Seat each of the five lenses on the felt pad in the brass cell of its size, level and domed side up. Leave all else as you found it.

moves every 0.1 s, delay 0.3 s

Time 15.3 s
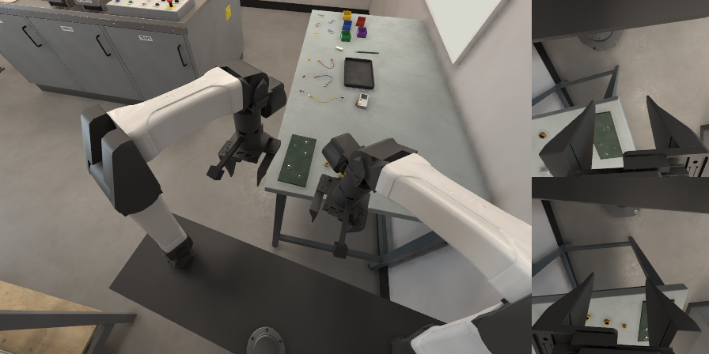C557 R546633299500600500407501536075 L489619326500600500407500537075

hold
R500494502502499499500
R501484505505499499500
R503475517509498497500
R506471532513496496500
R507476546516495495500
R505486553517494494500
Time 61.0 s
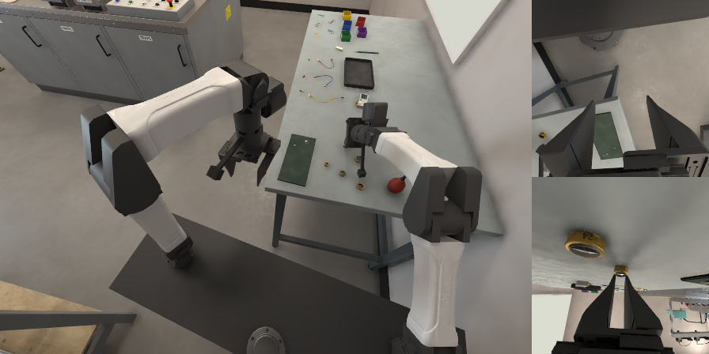C557 R581658392500572569400502498014 L489619326500600500407500537075

R501500499
hold
hold
R500498500500500500510
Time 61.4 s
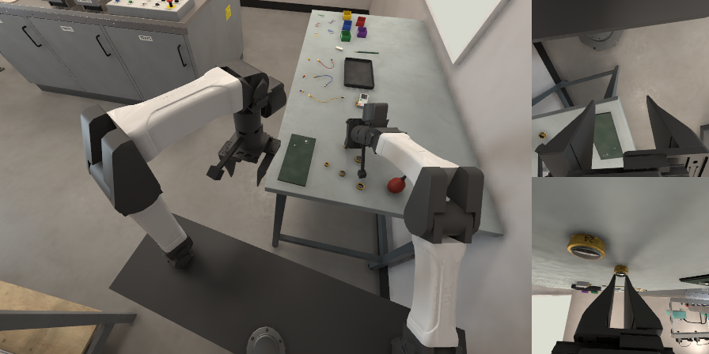C557 R582658391500573569400502498014 L489619326500600500407500537075

hold
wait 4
R497491498500500500540 L506504510502501499460
R494483495500499500540 L513507521505503497460
R496473487499500500540 L523511534508505495460
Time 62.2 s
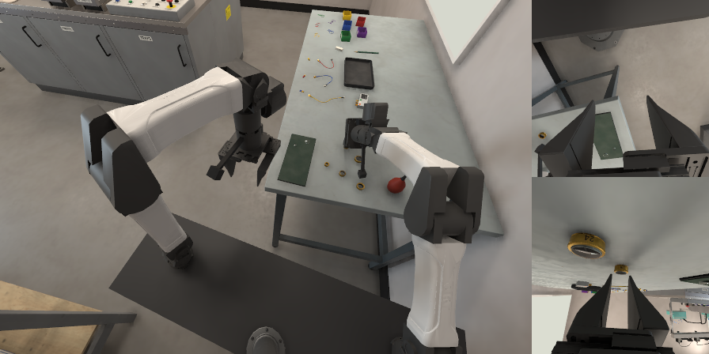C557 R581658391500573569400502498024 L489619326500600500407500537075

R499469478496502500523 L528512542510506494500
R505466464493504501500 L530513548511507493500
R509467455490505501500 L529512550511507493500
R507474456490505501500 L529512551511507493500
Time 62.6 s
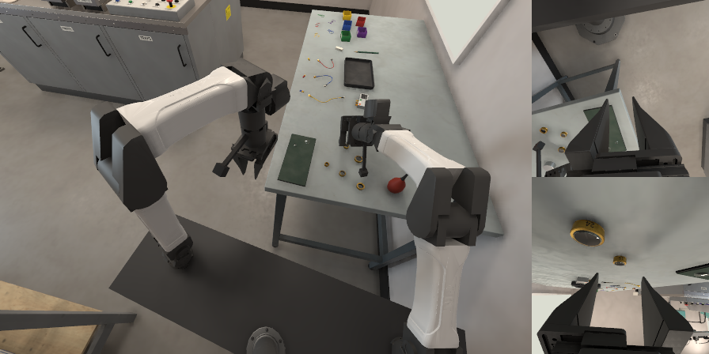C557 R580653390500573569400502498071 L493622332503600506408501540024

R506481462491504501500 L530513552512507493500
R504485467492503501500 L530514551512507493500
R504486469492503501500 L531514550512507493500
R504485469492503501500 L532514550512507493500
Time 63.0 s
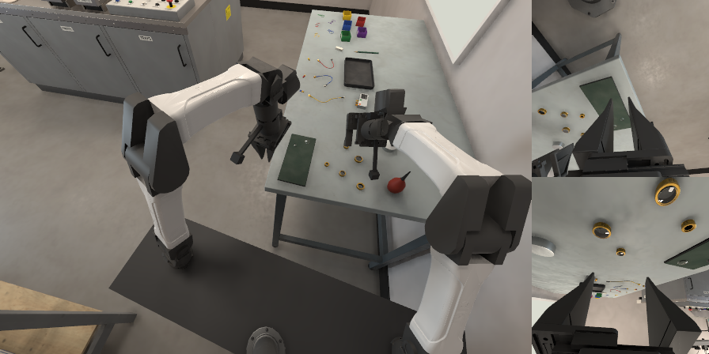C557 R582641376503579561400501503075 L505626351514597519412503548022

R505486468493504501500 L531513549511507494500
R505487466493504501500 L528513548510506494500
R504488465492503501500 L523513543509505494500
R505488466492503501500 L516511534507504495500
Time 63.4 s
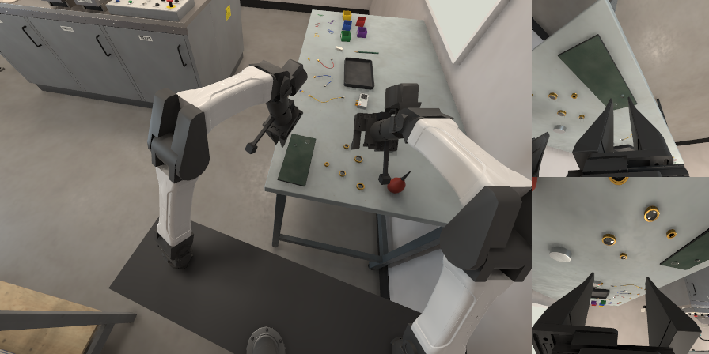C557 R584635364503585553400500506075 L516631370525591532417503556022

R506489466492503501500 L510507524505503497500
R506489466493503501500 L505504514
R507489466493503501500 L503503508
R508490466493504501500 L501502503501500500500
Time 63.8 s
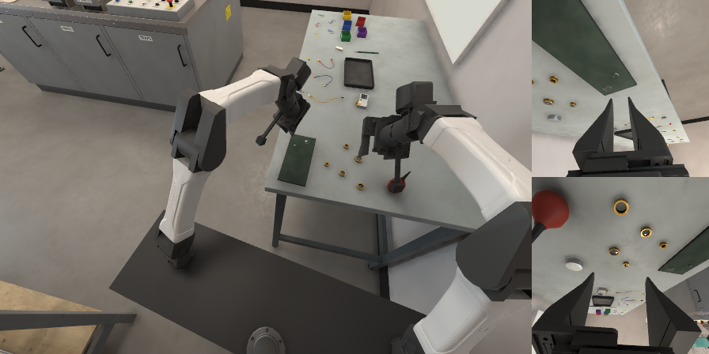C557 R586631352504589545401500510075 L525636386534585541422502562022

R509491466492504501500
R509491467492503501500 L499501501
R510490466492503501500
R513490456490505502500
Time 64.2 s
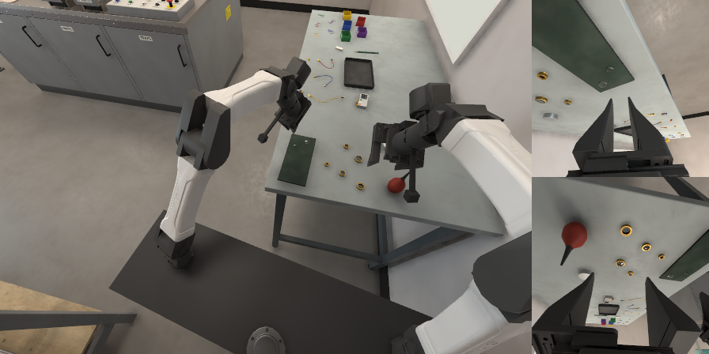C557 R588627339505593537401500514075 L527637390536583543422501563022

R516492446488506502500
R518493441487505502500
R517494441488505503500
R515496445489504503500
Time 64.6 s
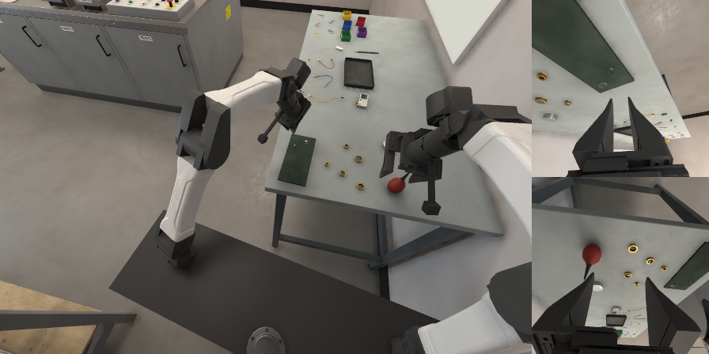C557 R592624328505596528402500518075 L526638390535583543422501563022

R512497450491504502500
R508498462493503502500
R505498474
R503499486
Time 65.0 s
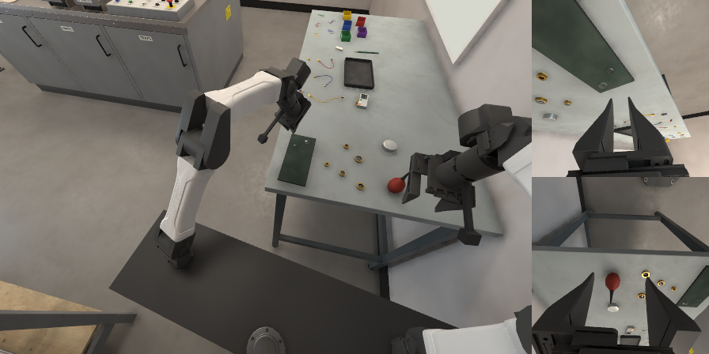C557 R598622307504599513403501525075 L526638390535583543422501563022

R501499494499500500500
hold
hold
R500500499 L505505499502500498500
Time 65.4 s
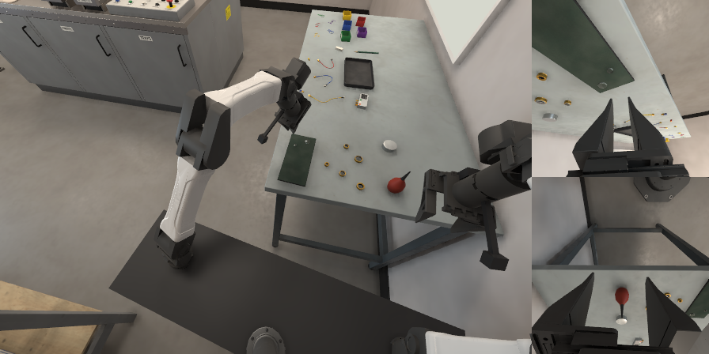C557 R602621294503600505404501529075 L526638390535583543422501563022

L509512499505500496500
L511521501507500494500
L512525503508500493500
L511521503507500494500
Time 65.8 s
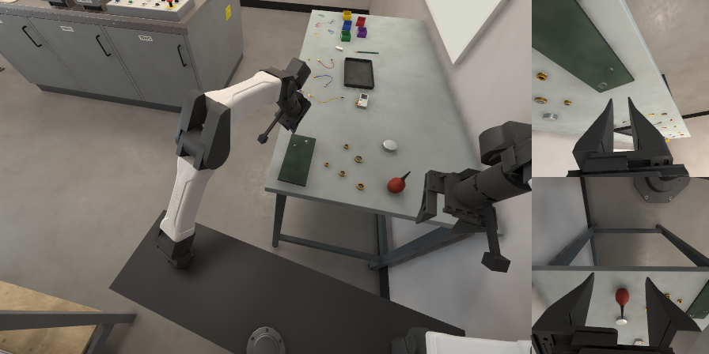C557 R602621294503600504404502529075 L527638390536583543422501563022

L509513500
L506506499503500498500
L503503500
L501502500
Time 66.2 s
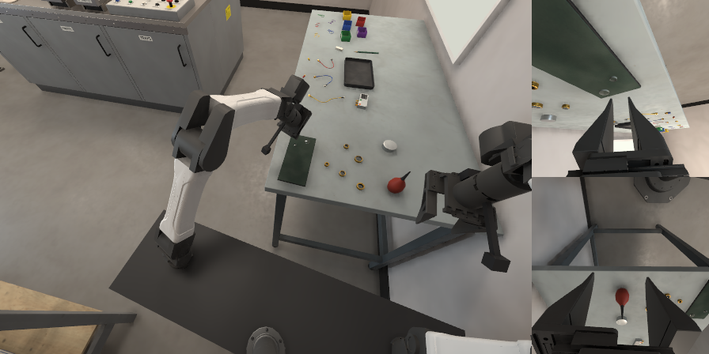C557 R602621293503600504404502529075 L531646390541576550422501563022

hold
hold
L501506499
L502513498
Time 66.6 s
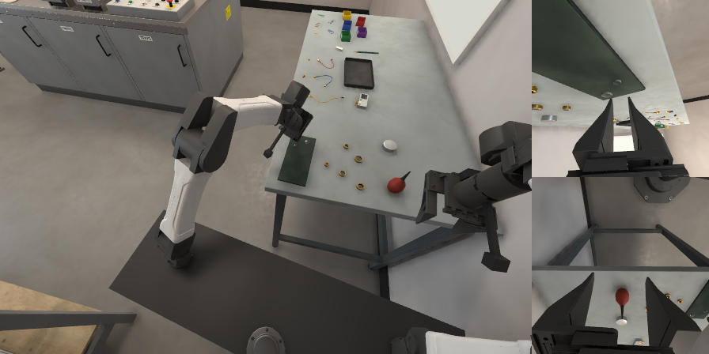C557 R602621293503600504404502529075 L533648390543574552423501563022

L502515499
L501512500
L501510500
L501510500
hold
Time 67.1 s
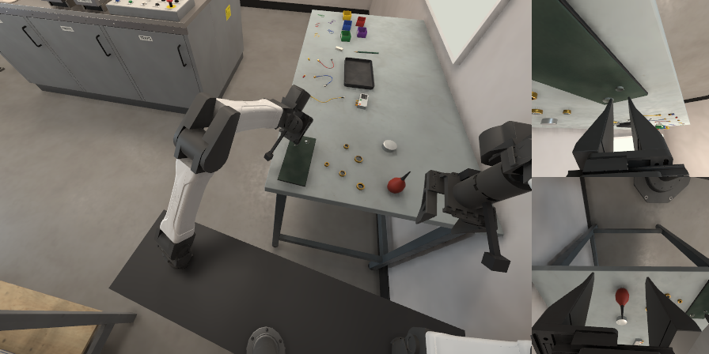C557 R602621293503600504404502529075 L533652389543573552423501563022

L500504500
hold
hold
L500503500500500500497
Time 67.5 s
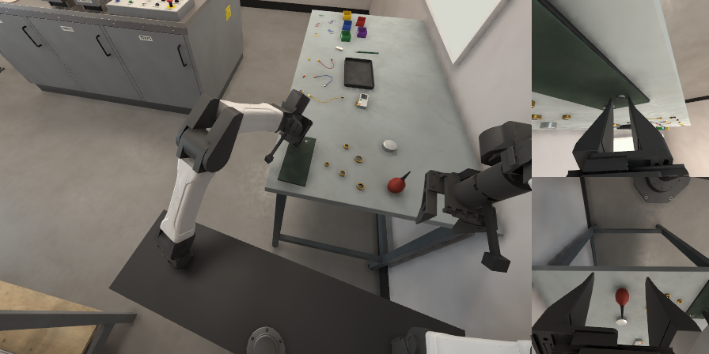C557 R602621294503600504404502529075 L534655389544573552423501563022

hold
L500503499500500500497
hold
L500503498499500500497
hold
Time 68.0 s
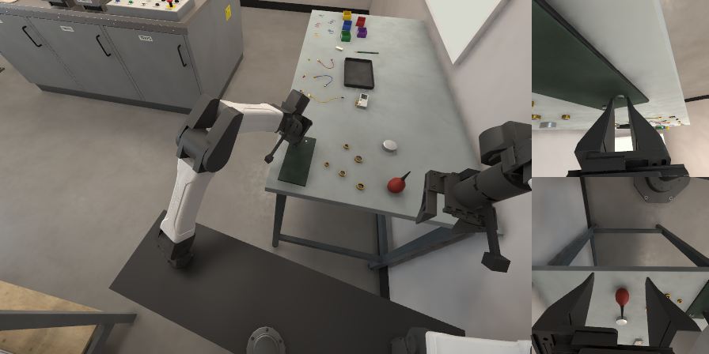C557 R602621294503600504404502529075 L534655390544573553423501563019

L500503498499500500497
hold
L499504498499500501497
hold
